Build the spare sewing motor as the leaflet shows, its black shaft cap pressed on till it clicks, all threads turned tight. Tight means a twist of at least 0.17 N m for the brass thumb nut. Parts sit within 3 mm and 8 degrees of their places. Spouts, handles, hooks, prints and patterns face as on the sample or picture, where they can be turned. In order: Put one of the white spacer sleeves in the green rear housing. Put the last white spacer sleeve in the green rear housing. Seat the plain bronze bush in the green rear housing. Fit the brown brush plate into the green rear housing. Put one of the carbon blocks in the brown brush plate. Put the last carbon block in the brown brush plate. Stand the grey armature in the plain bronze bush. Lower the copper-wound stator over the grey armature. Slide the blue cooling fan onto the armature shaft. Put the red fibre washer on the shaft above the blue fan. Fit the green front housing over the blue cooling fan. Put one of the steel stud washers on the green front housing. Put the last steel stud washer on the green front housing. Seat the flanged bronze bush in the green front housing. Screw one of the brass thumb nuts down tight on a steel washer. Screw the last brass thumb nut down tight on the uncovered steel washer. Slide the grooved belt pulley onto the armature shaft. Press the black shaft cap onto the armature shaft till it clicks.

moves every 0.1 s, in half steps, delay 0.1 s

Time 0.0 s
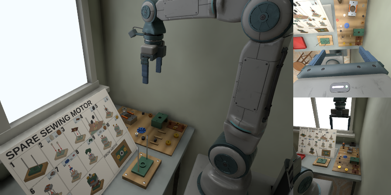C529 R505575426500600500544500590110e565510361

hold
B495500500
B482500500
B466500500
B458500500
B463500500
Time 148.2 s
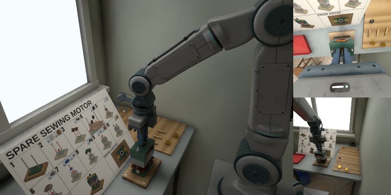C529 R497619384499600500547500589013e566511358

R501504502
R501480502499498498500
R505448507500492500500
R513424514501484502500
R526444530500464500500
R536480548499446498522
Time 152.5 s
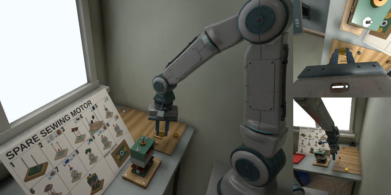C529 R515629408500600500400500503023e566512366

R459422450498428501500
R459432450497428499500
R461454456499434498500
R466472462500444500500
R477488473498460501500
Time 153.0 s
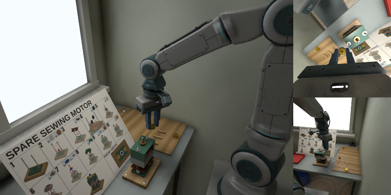C529 R504611395500600500420500440023e572510356

R486494482498474501500
R492500492500488500500
R497502497500496500500
hold
hold
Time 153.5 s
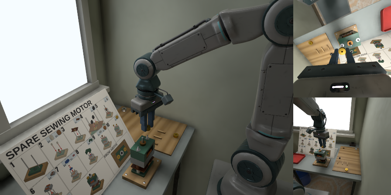C529 R501610391500600500431500427023e571510356

R500514500
R502528499
R500532500
R500524500
R500518500
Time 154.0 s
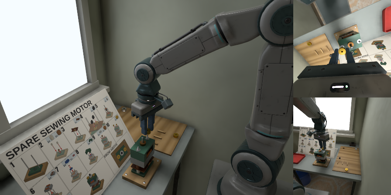C529 R501615391500600500431500427023e569511358

R500514500
R500508500
hold
hold
hold
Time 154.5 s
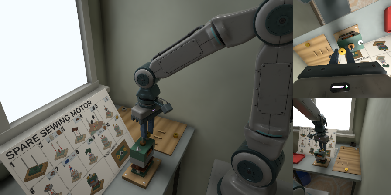C529 R501617391500600500431500427023e568511359

R501508502
R501514502500508500500
R500512500500546500500
R500504500500588500500
R500504500500612500500
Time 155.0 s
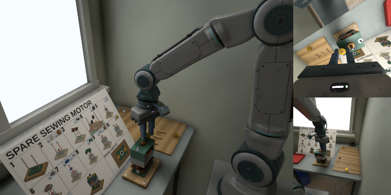C529 R501618391500600500413500451023e568511359

R500504500500618500500
R500504500500618500500
R500504500500618500500
R500504500500618500500
R500504500500618500500
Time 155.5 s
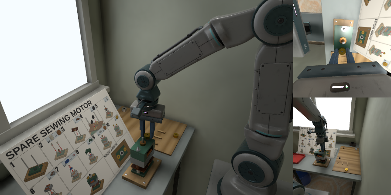C529 R501618391499600500413500550023e568511359

R500504500500618500500
R500504500500618500500
R500504500500618500500
R500504500500618500500
R502504499499620498500
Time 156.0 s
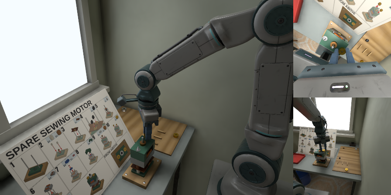C529 R501618391499600500498500600023e568511359

R502504499499620498500
R502504499500618500500
R502504499500618500500
R502504499500618500500
R500504500499618498500
